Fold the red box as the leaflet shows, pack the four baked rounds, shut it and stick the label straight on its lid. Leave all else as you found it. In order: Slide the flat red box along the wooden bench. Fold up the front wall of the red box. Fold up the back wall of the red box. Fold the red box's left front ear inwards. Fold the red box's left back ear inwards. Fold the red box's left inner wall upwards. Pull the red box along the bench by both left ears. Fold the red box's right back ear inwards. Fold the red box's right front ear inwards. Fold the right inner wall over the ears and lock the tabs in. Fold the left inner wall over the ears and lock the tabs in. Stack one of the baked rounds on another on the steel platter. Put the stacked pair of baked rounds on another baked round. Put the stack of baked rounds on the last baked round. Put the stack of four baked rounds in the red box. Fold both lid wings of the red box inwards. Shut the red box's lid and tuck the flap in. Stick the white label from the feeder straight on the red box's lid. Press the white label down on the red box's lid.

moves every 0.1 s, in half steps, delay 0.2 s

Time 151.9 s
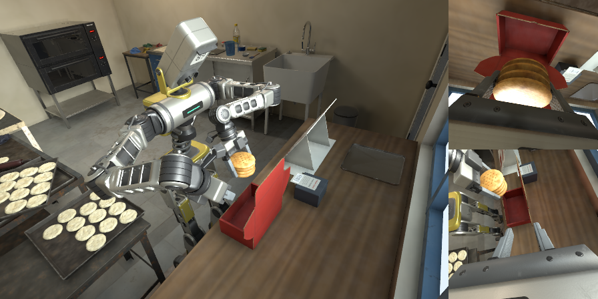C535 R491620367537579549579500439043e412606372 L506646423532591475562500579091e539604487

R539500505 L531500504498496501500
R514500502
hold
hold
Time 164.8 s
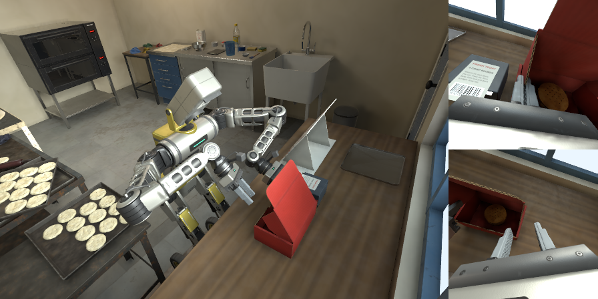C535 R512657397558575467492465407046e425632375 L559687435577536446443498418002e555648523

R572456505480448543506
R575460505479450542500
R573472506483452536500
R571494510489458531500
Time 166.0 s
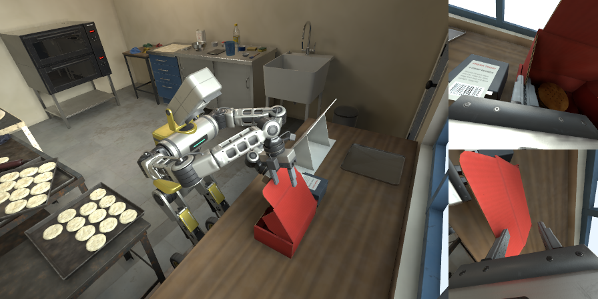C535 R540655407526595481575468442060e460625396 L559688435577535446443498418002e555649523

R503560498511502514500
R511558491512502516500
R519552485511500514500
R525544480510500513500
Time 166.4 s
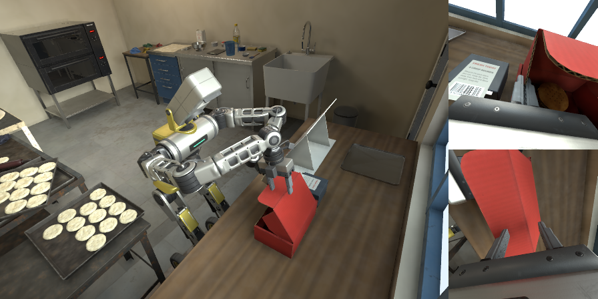C535 R539666408516598488578480440061e464631396 L559688435576536447443498418002e555648523

R522532483507502509500
R511518491504502505500
hold
R502504496
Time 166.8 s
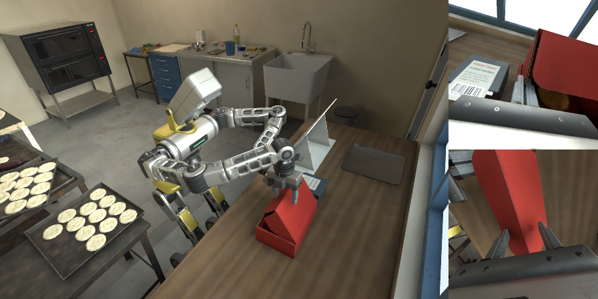C535 R543673405507600495579492439061e469634401 L559688435577536447444499417002e554648523

hold
R502504496499500498487
R503504500500496500500
R504502502501494502486
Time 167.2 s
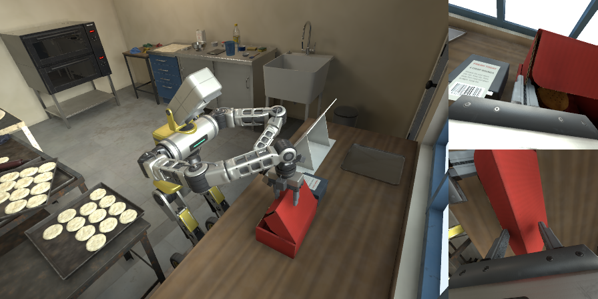C535 R543673405507600496580492440051e469634401 L559687435577536448444499417002e554648523

R504502505501494504500
R505504506501496502500 L497500500498502501516
hold
R502504503
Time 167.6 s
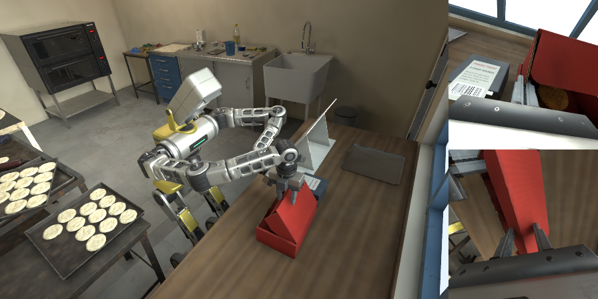C535 R543673405505600497582494443039e470634402 L559687435577536447444499417009e554648523

hold
L486494511
L458480530
R497508502496500495500 L436468545
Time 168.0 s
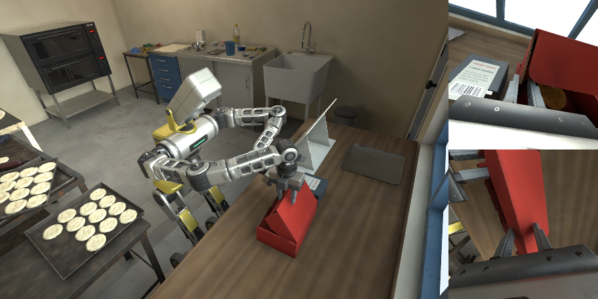C535 R543673406505600497582494443039e470634402 L558687436577536447444498418018e555648523

R491518507489500486500 L430466550e494472489
R483526511484500477500 L445474537e493460485
R481530512483500472500 L474488518
R483530511482500474500
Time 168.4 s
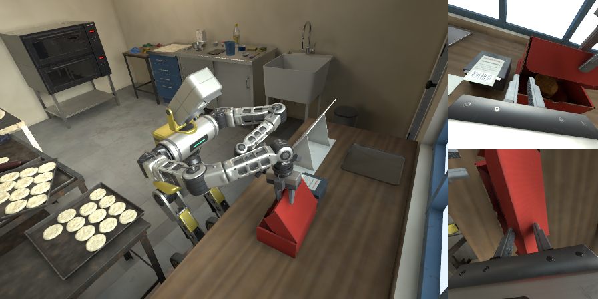C535 R541675407515598490581482445039e465635396 L544680445576536446443498418018e554643522

R485532509483502475500
R486532508483502475500e466504473
R488534507483500475500
R489534506483500475500
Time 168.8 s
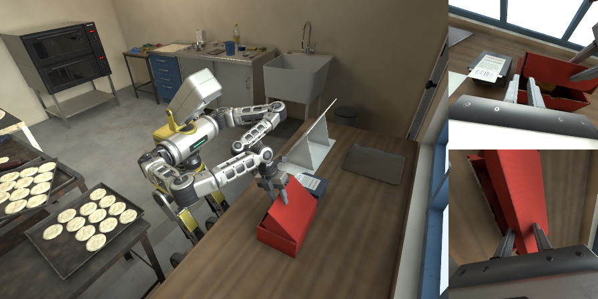C535 R538680409531592478576462447039e458637389 L544680446576536447443498418018e554642522

R491532505484500477500
R492530503486500478500
R494528502487500480500
R496522501490500487500
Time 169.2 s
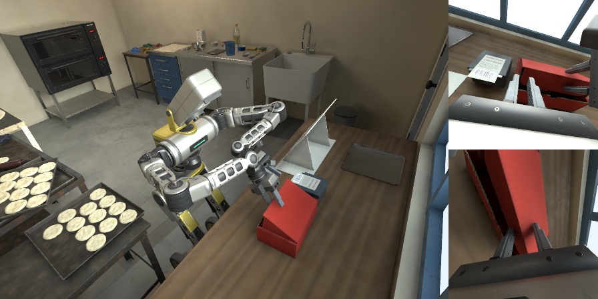C535 R536687411548582467567442454039e453638385 L544680446576536447443498418018e554642522

R500512500496500495500
R500504500
R502502499500500500500
hold
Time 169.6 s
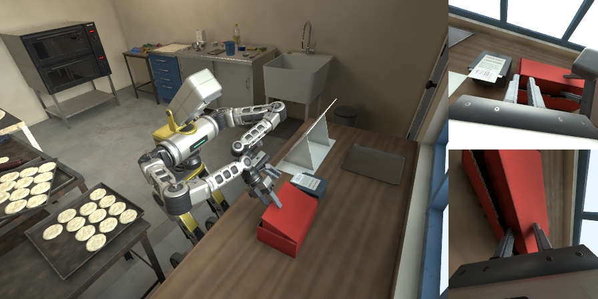C535 R535690412555575463562434457039e452640384 L544680446576536447443498418018e554642522

hold
R499502498504500505526
R489504506516500523500
R481502512525500539514
R486498511521498530500
R494500505511500514500
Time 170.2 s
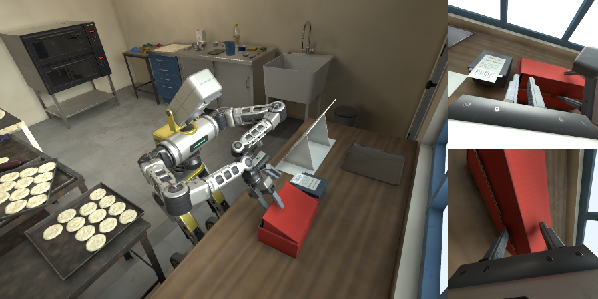C535 R533691412546583469569445453070e453640385 L544680446576536447443498418018e554642522

R494504505514500522500
R489512509524500537500
R489526509524500534500
R491538507516500523500
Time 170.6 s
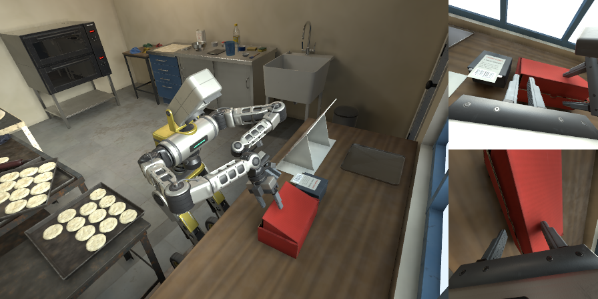C535 R531690414529594480577465447070e455640386 L544680446576536447443498418018e554642522

R495540504507500512500
R497534502
R498520501
hold
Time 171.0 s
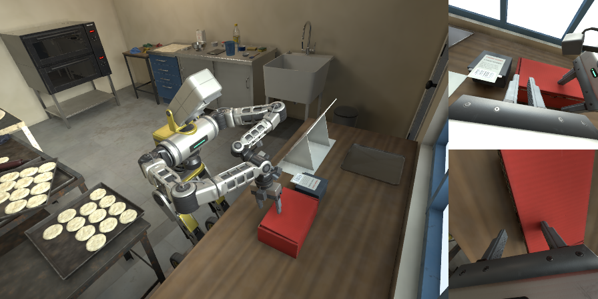C535 R530697415515598490581482445070e458644387 L544680446576536447443498418018e554642522

hold
R498470491503500500496 L511508504529510498503
R497440477504500499480 L520516510556520497506
R494438444505498494500 L523518513566524497500e496456531
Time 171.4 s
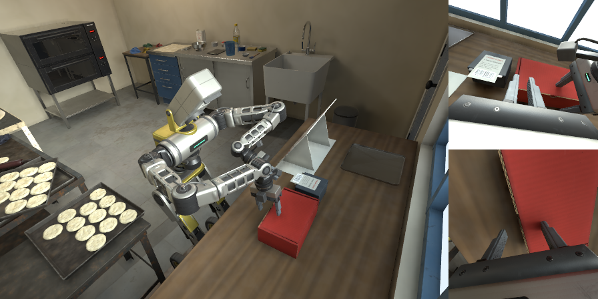C535 R530699415515598489581481445070e458644387 L544680446576536447443498418018e554642522

R491462411505498491483 L521518514566526497503e492456522
R486476391507498489500 L521516517567526491500e490460510
R486478391509498488484 L523514523566524487504e490466500
R488476393507498487500 L521512527564524481500e489468489
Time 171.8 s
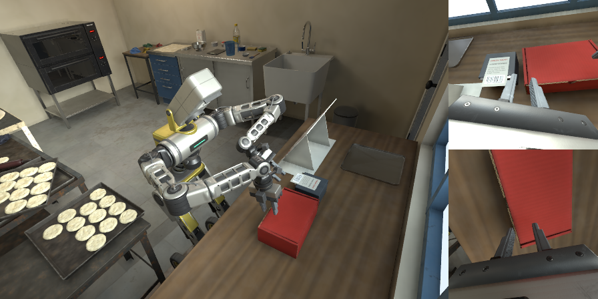C535 R528688404519598493581480445033e451641383 L548684448570556456432534435027e553634528

R488478393507498487483 L521508530560526476503e487470487
R486478391506498488500 L519506534558526470500
R488480397507498489500 L518504536556526464504
R494486437 L517502535555528463500
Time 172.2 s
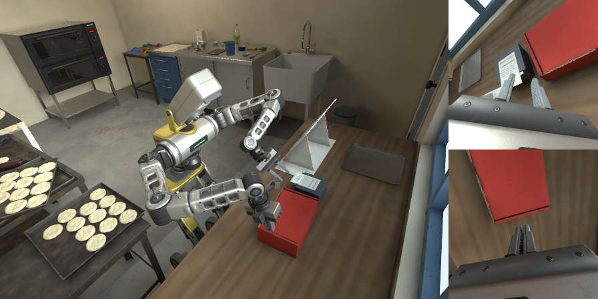C535 R525683378529596500580476445000e438643376 L553686455573563473431569478034e550626526

R497496480500500497500 L516504533549526465500
L511516527535520473500
L505530516522512483500
L503532508514508489500e499506476
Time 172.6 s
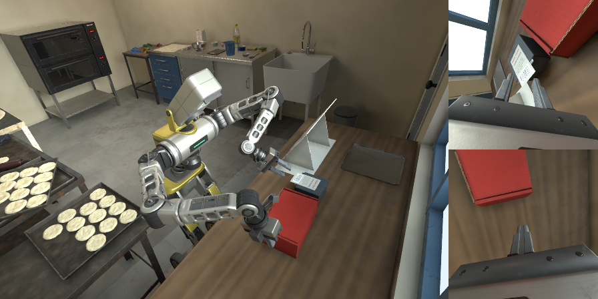C535 R524680366533594503579474445000e436644376 L557687461583553480450585515038e548623523

L502522506508504494500
R500500500
hold
hold
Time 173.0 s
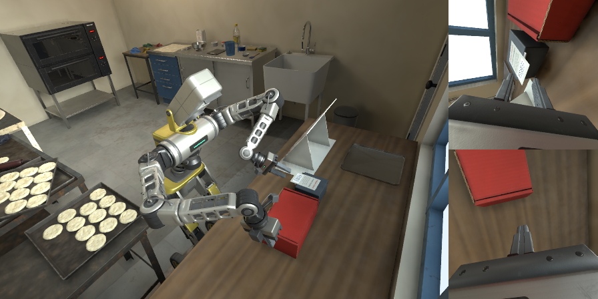C535 R524680367533594503579474445000e436644376 L557693464586547480460587529038e548624519

L523512497
L542520495
L541520494
L529510495502500499484
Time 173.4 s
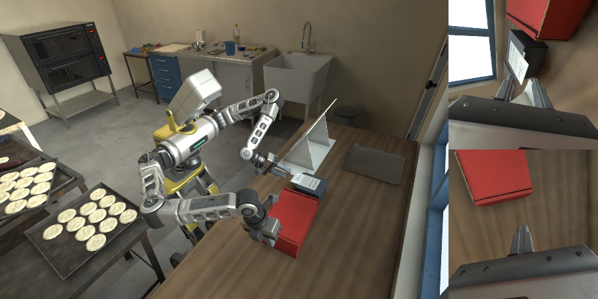C535 R524680367533594503579474445000e436644376 L561695463586547480459587529038e549625520

L516498498
L506492498500500500462
L499492498
hold
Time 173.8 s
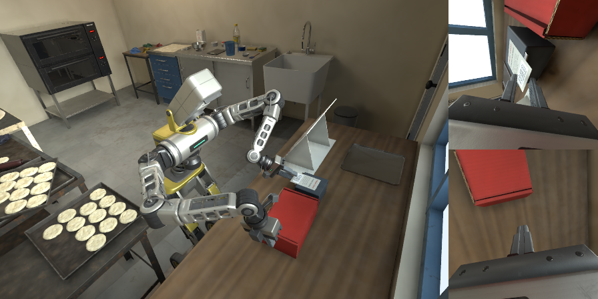C535 R524680367533594503579474445000e436644376 L566696463586547480460587530008e549626521

hold
L496504501
L496488501
L496468501
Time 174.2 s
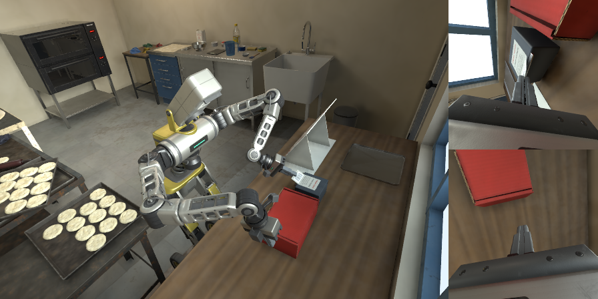C535 R524680367533594503579474445000e436644376 L566694462587545480461588528001e549625522

L492440496
L491424485e481454515
L479426453501498502500e474456477
L465438423e469466438
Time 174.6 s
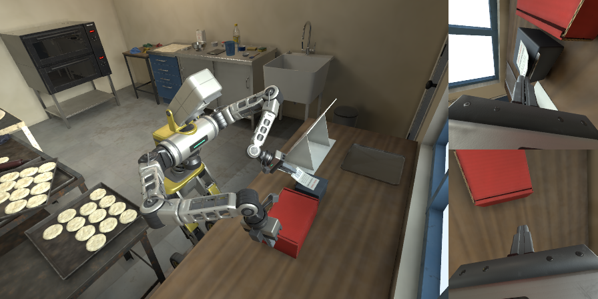C535 R524680367533594503579474445000e436644376 L565685462586547480460587529000e547619525

L457450406500498500500
L457460402
L455474400500498500500
L455488400500498500500
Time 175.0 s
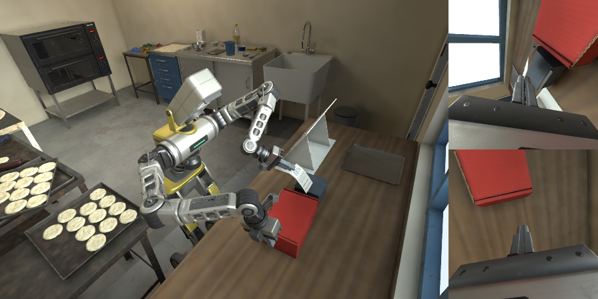C535 R524680367533594503579474445000e436644376 L558673445586547482459586529000e540614510

L455502403
L456514408
L460518417499500498500
L469518431499498498500
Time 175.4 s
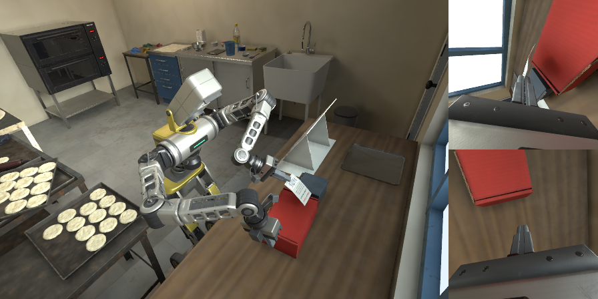C535 R524680367533594502579474445000e436644376 L548671424586547483458586529000e530618490

L479514450
L487508467
L493504485
hold
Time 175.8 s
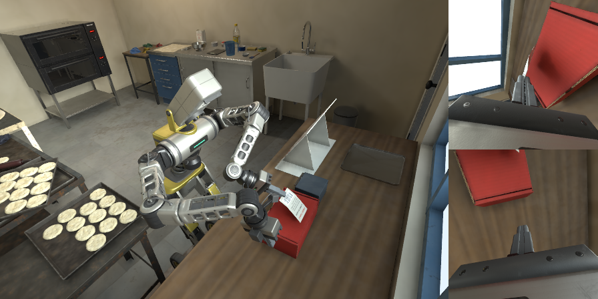C535 R524680367533594503579474445000e436644376 L542674411587547484458587528000e523623480

L500500500
hold
hold
hold
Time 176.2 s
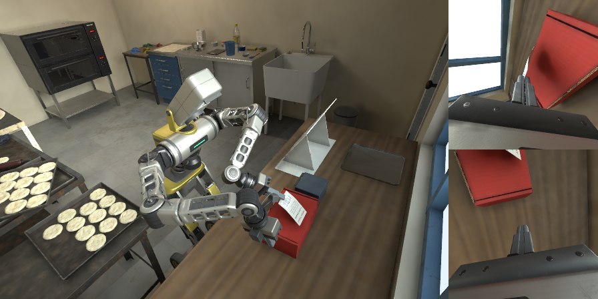C535 R524680367533594503579474445000e436644376 L541675410587547484459587528000e523623479

hold
L501500502
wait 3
R538504529 L500514503
R575506561 L498530504
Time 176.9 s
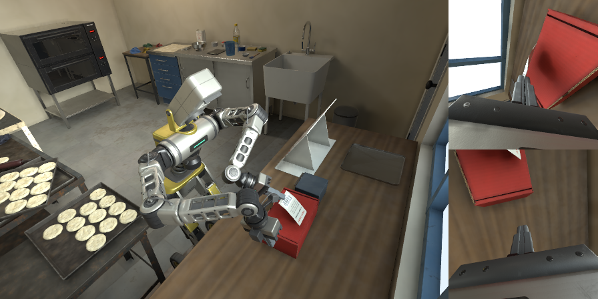C535 R524680367533594503579474445000e436644376 L542675410587547484459587528000e523623480

R592510576500498500500 L499538506
R588510571500498500500 L495536506
R577516569 L489536506
R567522570 L486534508
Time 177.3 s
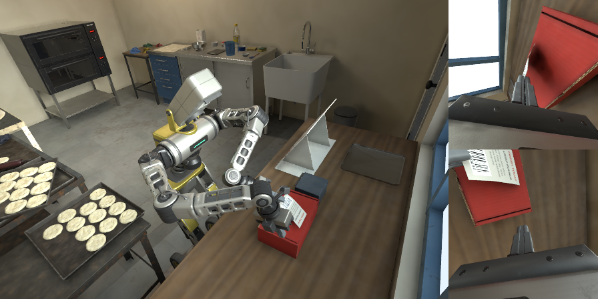C535 R537681377533594503579474445000e448643381 L542680411587547484459587528000e523625479

R553528565 L486532508
R542530561 L486532508
R535532559 L491532507
R531534557 L494528505
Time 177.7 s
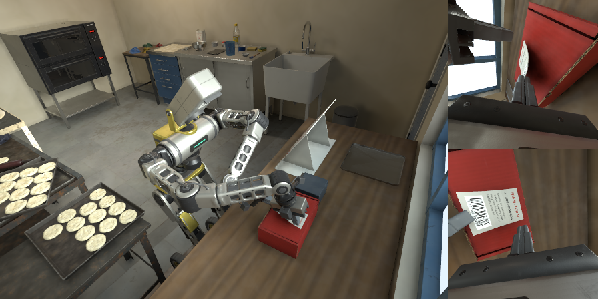C535 R551686391533594503580474445000e462645391 L539687412587547484459587528000e523629477

R520538535 L497516502
R507536512
R500522500
L500500500500500500513
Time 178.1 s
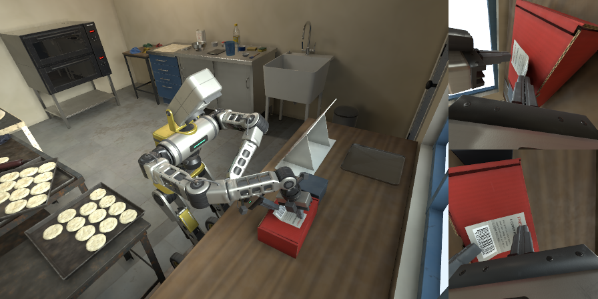C535 R558695402533594503580474445000e468649396 L537692413587547483459587528000e523632476

hold
hold
hold
L496498501
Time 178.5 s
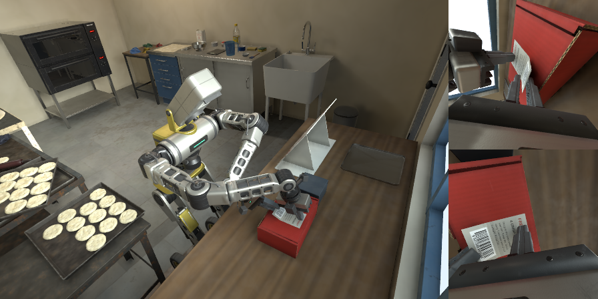C535 R558695402533594503580474445000e468649396 L537692413587546484459587528013e523632476

L478486504
L463472514500500500514
L475462542e504458522
L500460571501500502516
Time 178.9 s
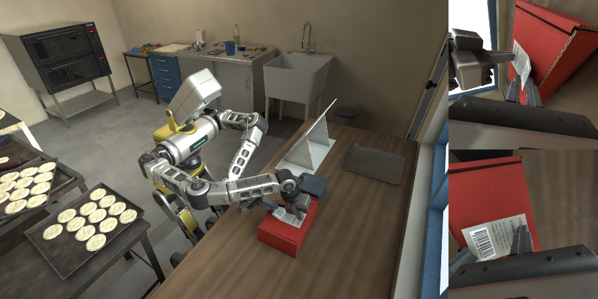C535 R558695402533594503580474445000e468649396 L534690414587546483459587528017e522630476

L521458592
L529460596500500500516e541444575
L529466589e531448572
L526472576e526460566
